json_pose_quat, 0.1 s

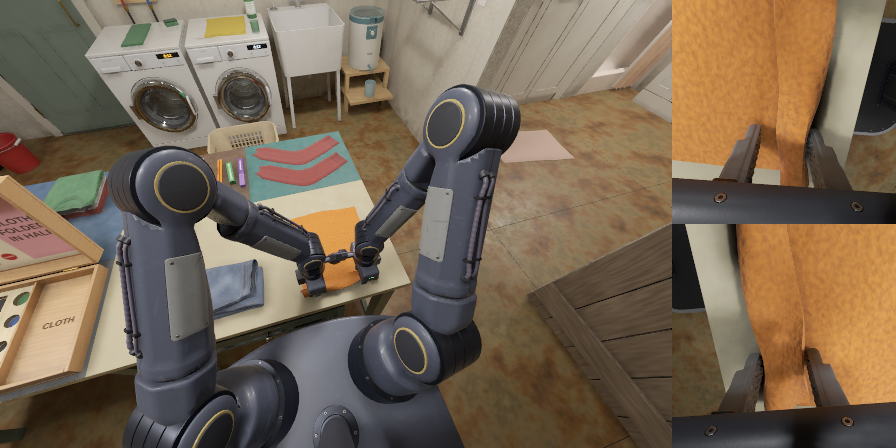R 305 -180 840, 0 0 -100, 100 0 0, 40. L 308 -33 840, 0 0 -100, -100 0 0, 40. Base. Head -16 56. Camera 41 -21 1556, 54 -16 -83, -28 -96 0
{"right": {"position": [0.305, -0.180, 0.840], "rotation": [0.001, 0.707, 0.707, -0.001], "gripper": 0.040}, "left": {"position": [0.308, -0.033, 0.840], "rotation": [0.002, 0.707, -0.707, -0.001], "gripper": 0.040}, "base": [0.000, 0.000, 0.000], "head": [-0.282, 0.971]}

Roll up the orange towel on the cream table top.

{"right": {"position": [0.309, -0.180, 0.845]}, "left": {"position": [0.313, -0.034, 0.844], "rotation": [0.000, 0.707, -0.707, 0.002]}}
